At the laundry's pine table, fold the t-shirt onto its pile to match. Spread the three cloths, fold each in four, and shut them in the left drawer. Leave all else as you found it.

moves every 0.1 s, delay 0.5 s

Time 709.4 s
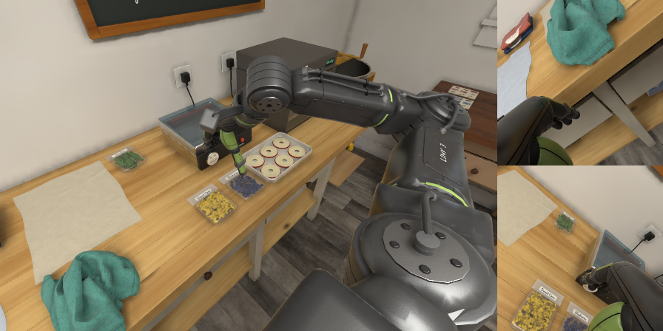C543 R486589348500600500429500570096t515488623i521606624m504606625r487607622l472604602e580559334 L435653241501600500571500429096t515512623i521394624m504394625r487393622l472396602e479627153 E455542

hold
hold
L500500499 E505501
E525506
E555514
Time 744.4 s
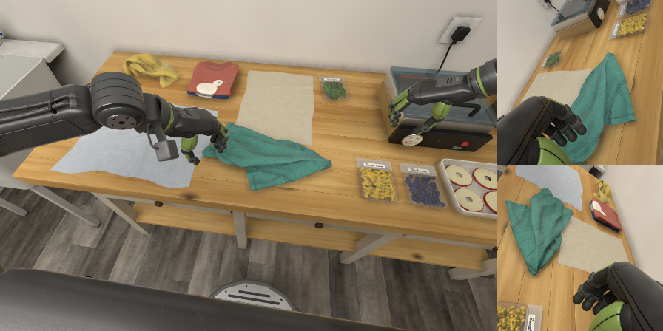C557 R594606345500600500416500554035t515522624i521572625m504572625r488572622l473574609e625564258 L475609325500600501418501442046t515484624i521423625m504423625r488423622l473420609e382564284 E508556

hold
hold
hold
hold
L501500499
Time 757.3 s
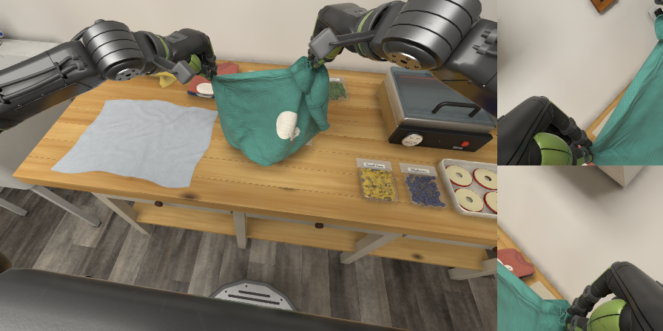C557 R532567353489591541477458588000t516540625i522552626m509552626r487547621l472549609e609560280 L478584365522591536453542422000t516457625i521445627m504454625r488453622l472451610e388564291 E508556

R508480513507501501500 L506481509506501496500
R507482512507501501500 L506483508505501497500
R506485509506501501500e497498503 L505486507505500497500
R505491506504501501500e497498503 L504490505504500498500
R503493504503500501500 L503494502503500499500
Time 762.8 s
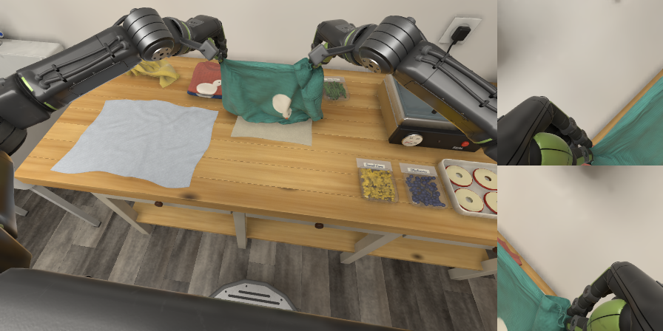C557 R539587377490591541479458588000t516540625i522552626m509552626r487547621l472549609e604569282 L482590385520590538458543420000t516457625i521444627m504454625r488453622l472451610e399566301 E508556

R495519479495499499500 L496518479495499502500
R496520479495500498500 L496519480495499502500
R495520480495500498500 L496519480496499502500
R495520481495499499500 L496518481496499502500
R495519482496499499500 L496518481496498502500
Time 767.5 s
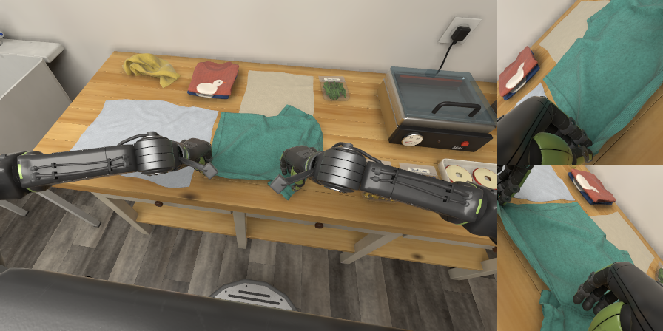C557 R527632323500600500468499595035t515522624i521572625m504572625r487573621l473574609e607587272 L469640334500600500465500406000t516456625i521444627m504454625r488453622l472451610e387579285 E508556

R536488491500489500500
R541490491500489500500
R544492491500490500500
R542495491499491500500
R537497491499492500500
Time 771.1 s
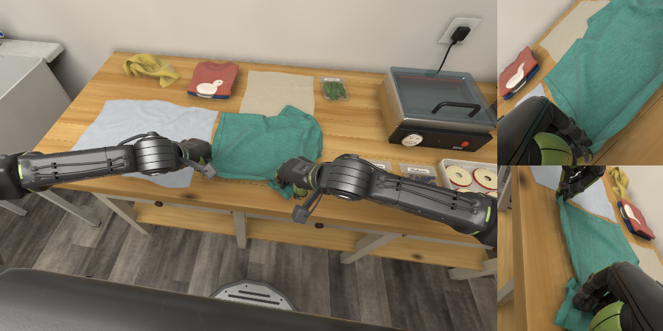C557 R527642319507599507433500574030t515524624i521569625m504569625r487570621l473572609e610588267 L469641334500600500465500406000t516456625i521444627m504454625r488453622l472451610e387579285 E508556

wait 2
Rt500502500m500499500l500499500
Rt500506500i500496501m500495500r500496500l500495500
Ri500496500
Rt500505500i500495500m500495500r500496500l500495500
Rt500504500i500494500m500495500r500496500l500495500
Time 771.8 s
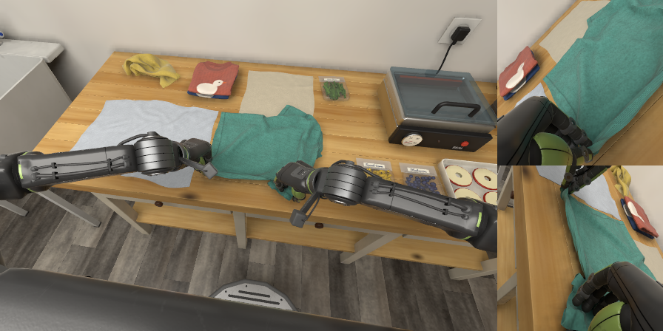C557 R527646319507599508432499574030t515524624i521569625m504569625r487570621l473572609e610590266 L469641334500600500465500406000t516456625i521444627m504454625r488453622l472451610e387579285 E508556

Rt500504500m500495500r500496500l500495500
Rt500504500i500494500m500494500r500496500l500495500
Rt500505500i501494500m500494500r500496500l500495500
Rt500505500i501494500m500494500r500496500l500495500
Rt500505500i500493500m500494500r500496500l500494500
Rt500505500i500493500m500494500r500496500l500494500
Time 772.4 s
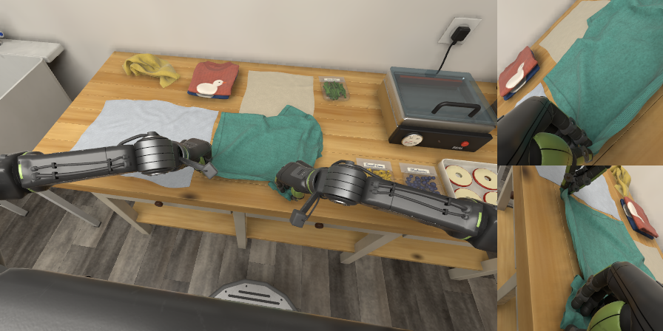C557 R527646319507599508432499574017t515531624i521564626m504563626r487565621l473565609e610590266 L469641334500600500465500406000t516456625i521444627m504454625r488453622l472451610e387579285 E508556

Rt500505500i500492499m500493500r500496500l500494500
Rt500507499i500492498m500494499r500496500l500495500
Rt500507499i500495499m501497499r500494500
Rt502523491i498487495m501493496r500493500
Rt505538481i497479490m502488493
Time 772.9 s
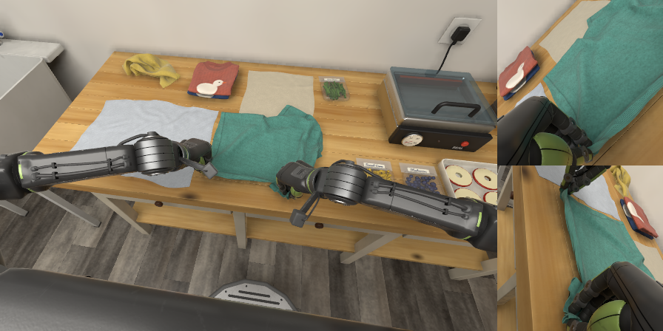C557 R526646319507599508432499574002t515538625i521556626m504554626r487558621l472556610e610590266 L469641334500600500465500406000t516456625i521444627m504454625r488453622l472451610e387579285 E508556

Rt507547471i496473486m502485491
hold
hold
hold
R501500497499501500500 L500499499
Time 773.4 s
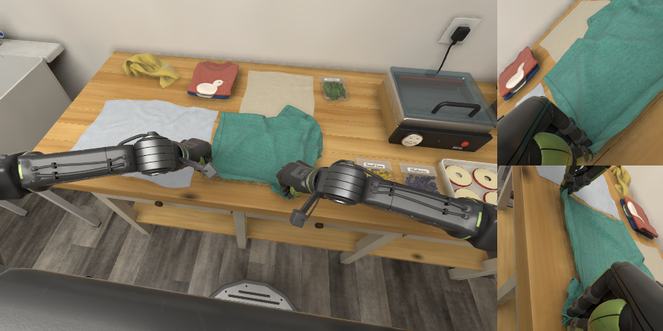C557 R527646319507599508433499574000t515538626i522552626m504550627r487550622l472549610e610590266 L469641334500600500465500406000t516456625i521444627m504454625r488453622l472451610e387579285 E508556

R503496496499502500500
R504491495499503501500 L500497498
R505486495499504501500 L500496498
R506482494499505502500 L500495498
R506479495499505502500 L500494498
R506479496499506502500 L500493499501500500500
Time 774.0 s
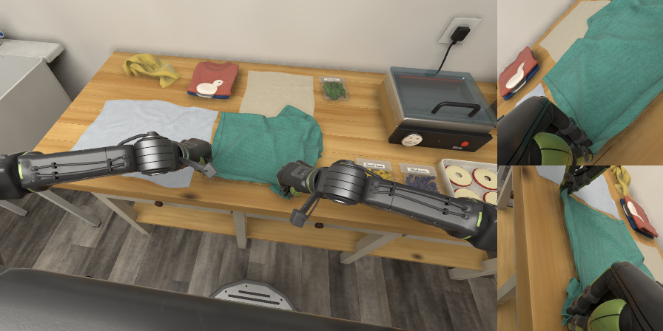C557 R527645319507600507433500574000t515541625i522552626m503547625r487547621l472549610e610590266 L469640334500600500465500406000t516456625i521444627m504454625r488453622l472451610e387579285 E508556

R506479497499506502500e505488503 L499493499
R506480497500505502500 L499492499501501500500
R506480499501504501500 L500491498502501500500
R505480499502504502500 L500491498503501499500
R506479500502504502500 L500491499503501499500
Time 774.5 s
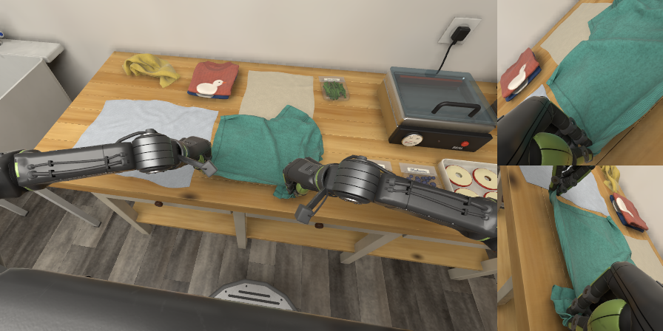C557 R529638317505600505439499579000t515541625i522552626m503547625r487547621l472549610e613587265 L469638334500600500465500406000t516456625i521444627m504454625r488453622l472451610e387579285 E508556

R506479501501504502500 L500490500502501499500
R506480502502504502500t507544473 L500489500502501499500e501494504
R506480503502504502500 L500489500502501499500
R507480503502504501500 L500489500503501500500
R506479504502504501500 L501488500503502500500
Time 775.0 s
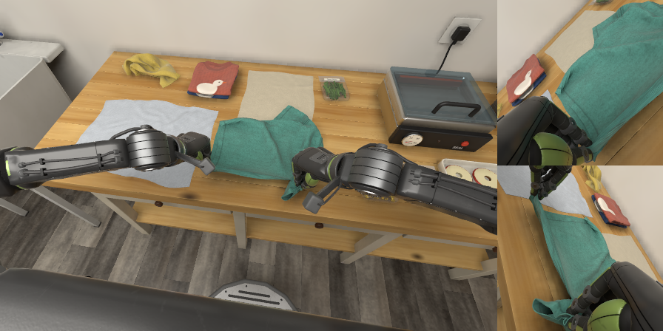C557 R532627317502600505446497584000t515541625i522552626m503547625r487547621l472549610e616582264 L469633334501600503464503407000t516456625i521444627m504454625r488453622l472451610e386577284 E508556

R506479506502504502500 L501488500502502499500
R506480507501505502500 L500487500502501499500
R507480508502505502500 L500487501503501500500
R506482507502504501500 L500488501502501500500
R506485506501503501500 L499490500502500500500
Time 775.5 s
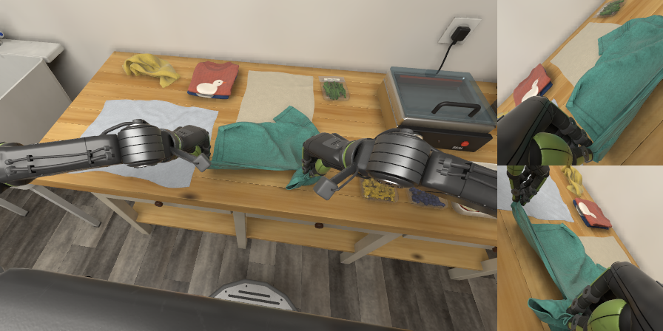C557 R535616319498600508453492588000t515541625i522552626m503547625r487547621l472549610e619578263 L470628335503600507462508408000t516456625i521444627m504454625r488453622l472451610e384574284 E508556

R503489505501502501500 L499492499501500500500
R502492503501502501500 L500495500501500500500
L500498500
hold
R501500499
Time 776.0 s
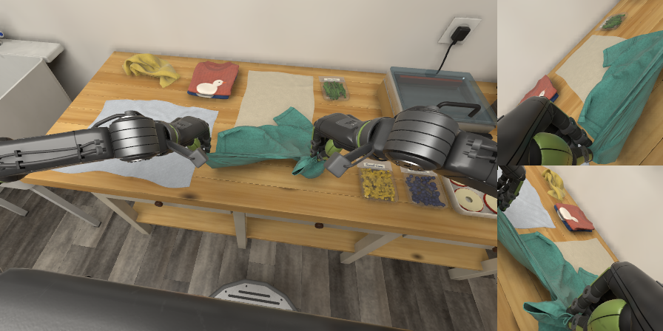C557 R538605323495599512460488591000t515542625i523552626m503547625r487547621l472549610e620574264 L471621336505599511459512410000t516456625i521444627m504454625r488453622l472451610e383572283 E508556

hold
hold
hold
hold
hold
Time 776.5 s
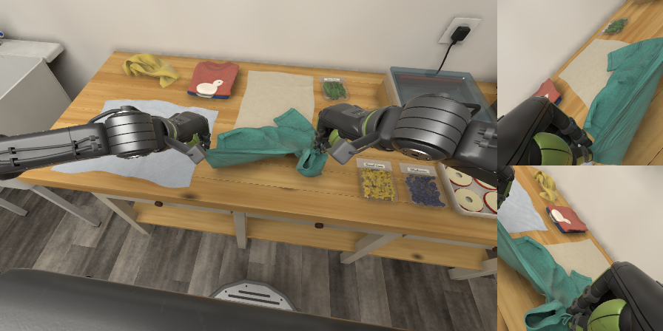C557 R539601325494599512462486592000t515542625i523552626m503547625r487547621l472549610e620572264 L471618336506599513459514410000t516456625i521444627m504454625r488453622l472451610e383571283 E508556

R501497501501500499500 L499498500500500500500
R503494503502501500500 L500494502501501500500
R504489506503501501500 L501490505502501499500
R506485508503502501500e500493503 L502487508503501499500
R507481511504502501500e500491504 L503483511504501498500
R508479513505502501500 L504480512505501498500
R508478513505503501500 L504480513505501498500
R508478513505503501500 L504479514505501498500e505494509
R508479514505503501500 L504480514504501498500
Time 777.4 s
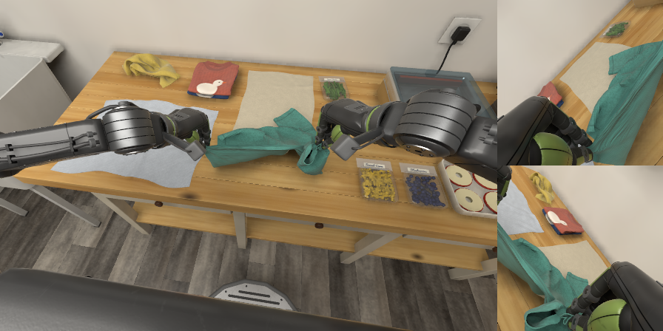C557 R539599327494599515463484592000t515542625i523552626m503547625r487547621l472549610e620572264 L472615337507599514458516410000t516456625i521444627m504454625r488453622l472451610e383570284 E508556

R508478514505503501500 L503480514504501498500
R508478514505503502500 L504480514505501498500
R508479514505502502500 L504481514505501498500
R509479515506502501500 L504481514505502498500
R509480515506503501500 L503481515505502498500
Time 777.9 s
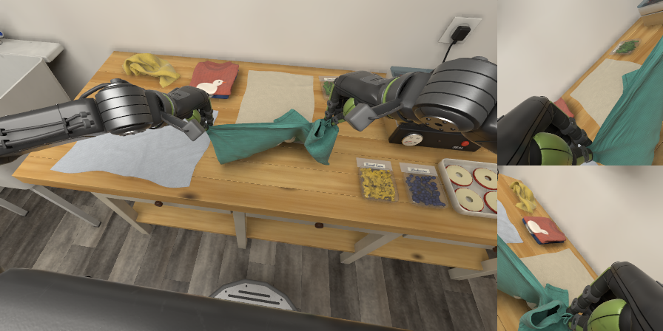C557 R543588334492597523468476592000t515542625i523552626m503547625r487547621l472549610e621567265 L474605345511597522457525413000t516456625i521444627m504454625r488453622l472451610e384568286 E508556

R509479515506503501500 L503481515505501498500
R509479515506503501500 L504481515505501497500
R509480516506503501500 L504481516506501497500
R509480516506502501500 L503481516506501497500
R509480516507502501500 L503481516506501497500t505457473
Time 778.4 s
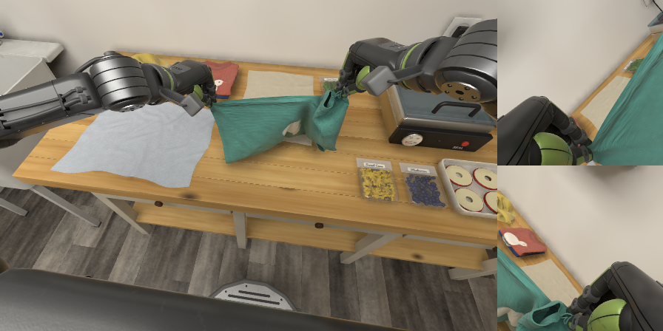C557 R546577342490594531472467590000t515542625i523552626m503547625r487547621l472549610e621564266 L477594353516594529456533417000t516456625i521444627m504454625r488453622l472451610e386565289 E508556

R510480516507503501500 L503481517506501497500
R510481516507503501500i495472485 L503482517506501497500e511497511
R510481516507502501500e496497507 L504482517506501497500e510497510
R510481517507502501500e495498507 L504482518506501497500
R510481517507503501500e494497509 L503482518506501497500
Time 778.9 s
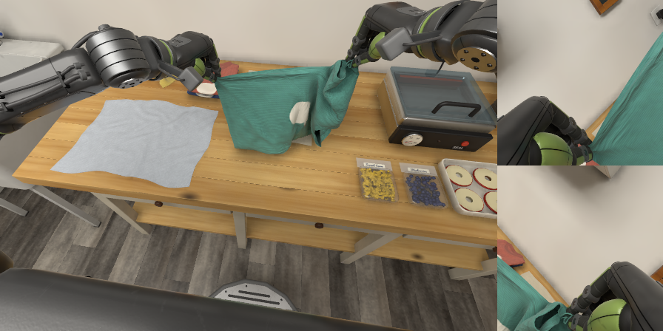C557 R550566352489591541477458588000t515542625i523552626m503547625r487547621l472549610e620562268 L480584362522590537456543421000t516456625i521444627m504454625r488453622l472451610e388564292 E508556

R510482517507503501500 L503484518506500497500
R510482517507503501500 L503484518505500497500
R509482515507503501500 L503483517505501497500
R508486513506502500500 L502487514505501498500
R507490509504502500500 L500492510504500498500
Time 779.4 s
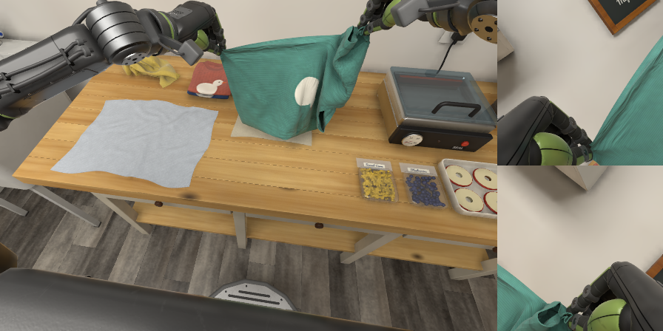C557 R555556361488585552482447583000t515542625i523553626m503548625r487547621l472549610e618561269 L483574372528584546456554428000t517455625i521443627m504454625r488453622l472451610e391563295 E508556

R505493506503502500500 L500494507
R504496502
hold
hold
hold
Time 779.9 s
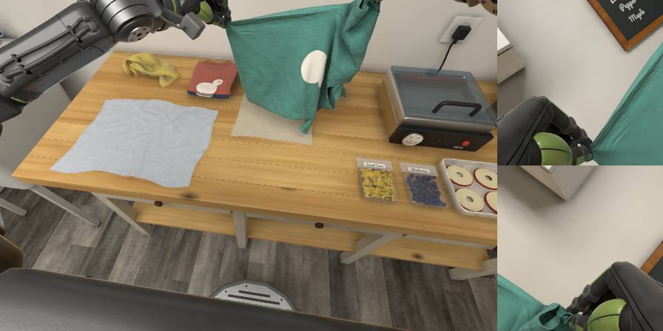C557 R558547370489578561486438577000t515542625i523553626m503548625r487547621l472549610e616559272 L486564381534578552458562434000t517455625i521443627m504454625r488453622l472451610e395562299 E508556

hold
hold
hold
hold
hold
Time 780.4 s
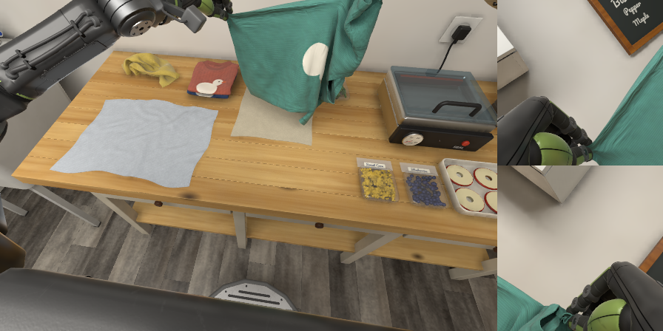C557 R559545372489577563487436576000t515542625i523553626m503548625r487547621l472549610e616559273 L487562383535577554459564435000t517455625i521443627m504454625r488453622l472451610e396562300 E508556

hold
hold
hold
hold
hold
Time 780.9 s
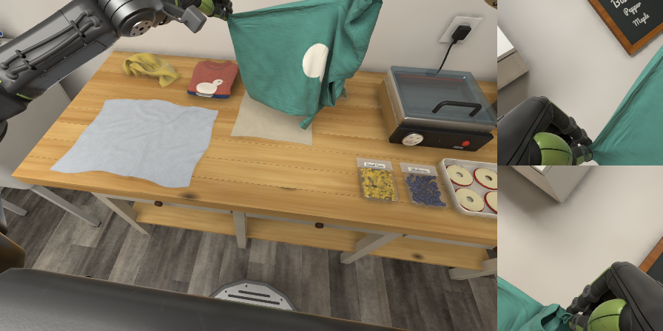C557 R559545372489577563487436576000t515542625i523553626m503548625r487547621l472549610e616559273 L487562383535577554459564435000t517455625i521443627m504454625r488453622l472451610e396562300 E508556

hold
hold
hold
hold
hold
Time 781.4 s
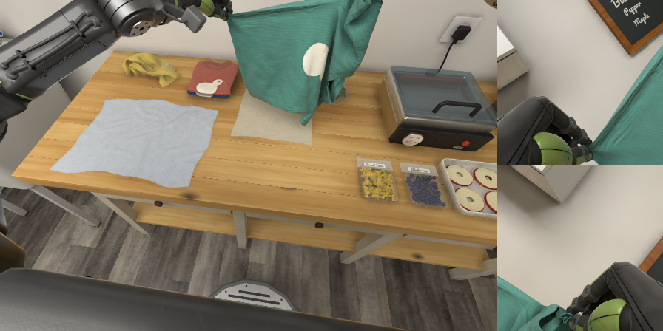C557 R559545372489577563487436576000t515542625i523553626m503548625r487547621l472549610e616559273 L487562383535577554459564435000t517455625i521443627m504454625r488453622l472451610e396562300 E508556

hold
hold
hold
hold
hold
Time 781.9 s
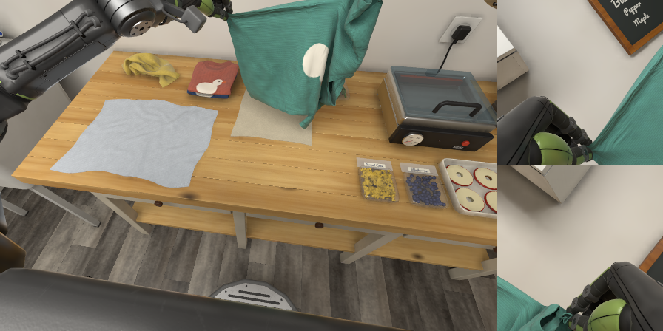C557 R559545372489577563487436576000t515542625i523553626m503548625r487547621l472549610e616559273 L487562383535577554459564435000t517455625i521443627m504454625r488453622l472451610e396562300 E508556

hold
hold
hold
L497498500501500500500
R503501499 L498494500
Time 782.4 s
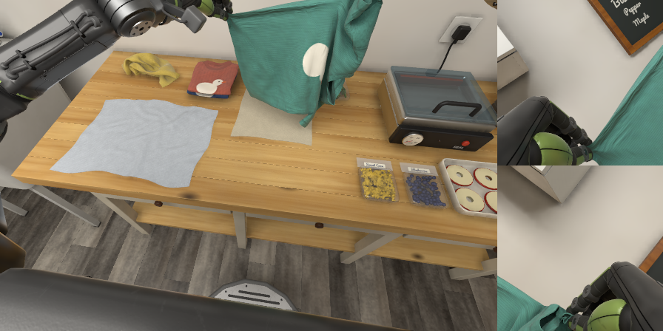C557 R559545372489577563487436576000t515542625i523553626m503548625r487547621l472549610e616559273 L487562383535577554459564435000t517455625i521443627m504454625r488453622l472451610e396562300 E508556

R504502498 L499488500501499500500
R505503498501502499500 L500483499502499499500
R504503498 L502478499503499499500
R504505498500502500500 L503476499503500498500e508490507
R503506498500502500500 L504475499503500498500
R503507499 L504475499503499498500
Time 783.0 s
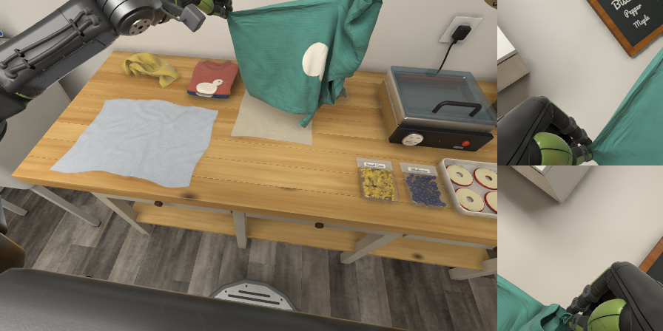C557 R559545372489577563487436576000t515542625i523553626m503548625r487547621l472549610e616559273 L487561383536576554459565436000t517455625i521443627m504454625r488453622l472451610e396561300 E508556

R502508499500502499500 L505475499503500498500
R501508499499503499500 L506475498503500498500
R500509499499504500500 L507475498504501498500
R500510500499504500500 L508475498504501498500
R501512500499503499500 L510475497504501497500
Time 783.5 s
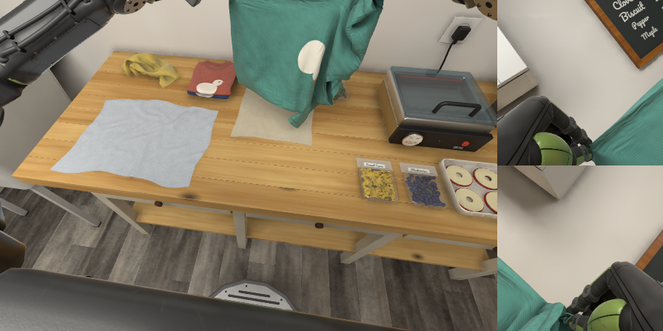C557 R560548372490576564489436576000t515542625i523553626m503548625r487547621l472549610e617561272 L489548383538572558461569439000t517455625i521443627m504455625r488453622l472451610e399557302 E508556

R501513500498503499500 L511477497504501497500
R501513501498503500500 L510479497504501498500
R500511501499503500500 L508482497503501498500
R500509500 L506486497502501498500
R500507499499501499500 L504490497502500499500
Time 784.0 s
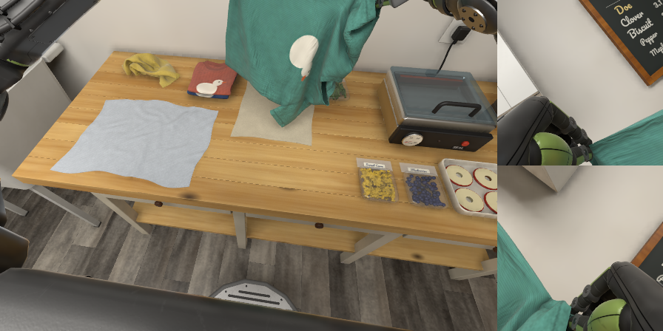C557 R561551372493577563493437577000t515542624i523553626m503548625r487547621l472549610e616562272 L493537384540568562463574444000t517455625i521443627m504455625r488453622l472451610e402554304 E508556

L502494498502500499500
hold
hold
hold
hold
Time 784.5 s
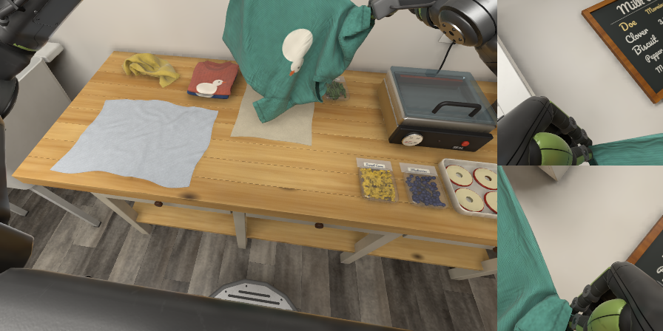C557 R561556373496578562496438578000t515542624i523553626m503548625r487547621l472549610e615564273 L498527383544563564464578448000t517455625i521443627m504455625r488453622l472451610e406551307 E508556

hold
hold
hold
hold
R504502496500501500500 L504499500500501500500
